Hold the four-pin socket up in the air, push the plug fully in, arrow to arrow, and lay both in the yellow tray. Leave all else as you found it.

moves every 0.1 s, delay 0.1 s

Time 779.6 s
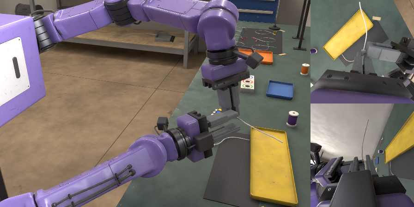C527 R546591408590487542521597487023e420611351 L545593415520597487410513458010e478544485

R507498503
hold
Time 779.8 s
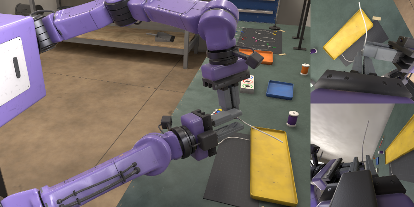C527 R548591409590487542521597487023e422609352 L545593415520597487410513458010e478544485

hold
L500500500
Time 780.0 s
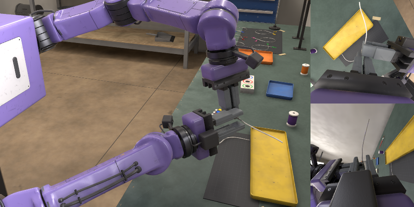C527 R549591409590487542521597487023e423609353 L545593415520597487410513458010e478544485

R500500500500500500477
hold
hold
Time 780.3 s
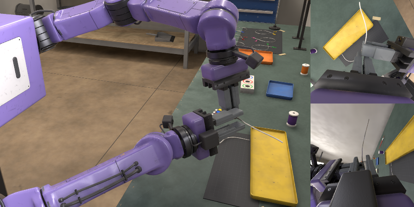C527 R549591409590487542521597487014e423609353 L545593415520597487410513458010e478544485

R500500500
hold
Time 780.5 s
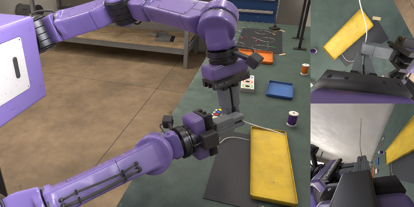C527 R549591409590487542521597487004e423609353 L545593415520597487410513458010e478544485

hold
hold
L500500500500500500513
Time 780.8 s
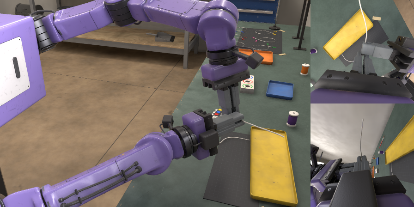C527 R549591409590487542521597487004e423609353 L545593415520597487410513458010e478544485

hold
hold
